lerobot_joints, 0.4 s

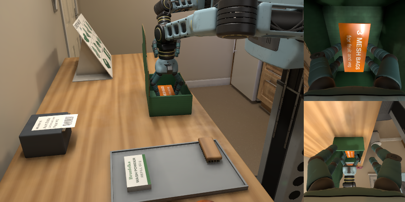R joints 103 84 -103 116 -60 70 30, 413 -248 1019, 4 57 -82, -100 8 0, 78, tips 19 -47 131, 19 47 132, -19 47 132, -19 -47 131. L joints 98 6 -109 82 -79 74 68, 460 -33 929, 0 0 -100, 100 -8 0, 52, tips 19 34 130, 19 -34 131, -19 -35 131, -19 34 131. Torso joints 710. Base. Camera 649 832 1322, -13 -89 -44, -99 16 -2
{"right_j1.pos": 103.1, "right_j2.pos": 84.0, "right_j3.pos": -103.2, "right_j4.pos": 115.6, "right_j5.pos": -59.6, "right_j6.pos": 69.8, "right_j7.pos": 30.4, "right_grip.pos": 69, "right_thumb_x.pos": 18.5, "right_thumb_y.pos": -46.6, "right_thumb_z.pos": 131.3, "right_index_x.pos": 18.6, "right_index_y.pos": 47.1, "right_index_z.pos": 131.6, "right_middle_x.pos": -18.6, "right_middle_y.pos": 46.7, "right_middle_z.pos": 131.6, "right_ring_x.pos": -18.6, "right_ring_y.pos": -46.6, "right_ring_z.pos": 131.4, "left_j1.pos": 98.5, "left_j2.pos": 6.2, "left_j3.pos": -108.8, "left_j4.pos": 81.8, "left_j5.pos": -78.8, "left_j6.pos": 73.9, "left_j7.pos": 68.1, "left_grip.pos": 47, "left_thumb_x.pos": 18.6, "left_thumb_y.pos": 33.7, "left_thumb_z.pos": 130.5, "left_index_x.pos": 18.6, "left_index_y.pos": -34.4, "left_index_z.pos": 130.8, "left_middle_x.pos": -18.6, "left_middle_y.pos": -34.6, "left_middle_z.pos": 130.9, "left_ring_x.pos": -18.6, "left_ring_y.pos": 33.7, "left_ring_z.pos": 130.7, "t1.pos": 710.2, "forward.pos": 0.0, "left.pos": 0.0, "turn_left.pos": 0.0}

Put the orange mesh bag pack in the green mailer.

{"right_j1.pos": 103.1, "right_j2.pos": 84.0, "right_j3.pos": -103.2, "right_j4.pos": 115.6, "right_j5.pos": -59.6, "right_j6.pos": 69.9, "right_j7.pos": 30.4, "right_grip.pos": 70, "right_thumb_x.pos": 18.5, "right_thumb_y.pos": -46.9, "right_thumb_z.pos": 131.2, "right_index_x.pos": 18.6, "right_index_y.pos": 47.5, "right_index_z.pos": 131.5, "right_middle_x.pos": -18.6, "right_middle_y.pos": 47.1, "right_middle_z.pos": 131.5, "right_ring_x.pos": -18.6, "right_ring_y.pos": -47.0, "right_ring_z.pos": 131.4, "left_j1.pos": 95.4, "left_j2.pos": 5.5, "left_j3.pos": -110.9, "left_j4.pos": 80.9, "left_j5.pos": -81.3, "left_j6.pos": 70.8, "left_j7.pos": 68.2, "left_grip.pos": 33, "left_thumb_x.pos": 18.6, "left_thumb_y.pos": 27.7, "left_thumb_z.pos": 130.5, "left_index_x.pos": 18.6, "left_index_y.pos": -23.4, "left_index_z.pos": 129.8, "left_middle_x.pos": -18.6, "left_middle_y.pos": -24.6, "left_middle_z.pos": 129.9, "left_ring_x.pos": -18.6, "left_ring_y.pos": 23.7, "left_ring_z.pos": 129.7, "t1.pos": 710.3, "forward.pos": -0.3, "left.pos": -0.2, "turn_left.pos": 0.0}
